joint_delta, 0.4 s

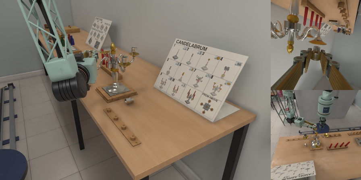R joints 51 69 98 68 96 10, 677 -304 240, 48 88 2, -88 48 -4, 29. Torso joints 220. Base. Camera 421 -1202 507, 43 78 -45, 87 -49 -2

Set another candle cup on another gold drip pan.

R501502504504499495471 B500500500
